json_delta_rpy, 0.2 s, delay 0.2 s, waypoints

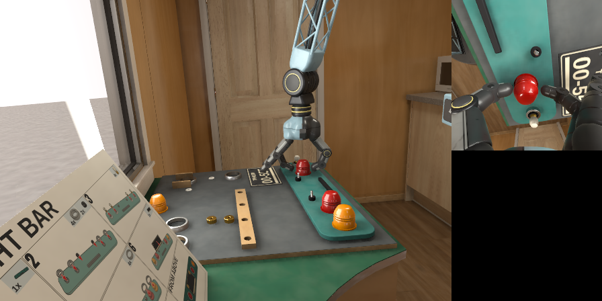R 550 -142 40, 0 0 -100, 100 -3 0, 51, tips 0 -38 160, 30 122 159, 0 36 162, -30 122 159. Base. Camera 550 847 381, 24 -94 -26, -97 -22 -9

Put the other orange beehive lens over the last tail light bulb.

{"arm": {"position": {"x": 27.0, "y": 16.4, "z": 40.0}, "rotation": {"roll": 0.0, "pitch": -0.2, "yaw": 8.5}, "thumb": {"thumb_x": 0.0, "thumb_y": -0.5, "thumb_z": -0.1}, "index": {"index_x": 0.0, "index_y": 2.5, "index_z": -1.9}, "middle": {"middle_x": 0.0, "middle_y": 1.1, "middle_z": 0.5}, "ring": {"ring_x": 0.0, "ring_y": 2.5, "ring_z": -2.0}}, "base": {"forward": 0.4, "left": 0.0, "turn_left": 0.0}}
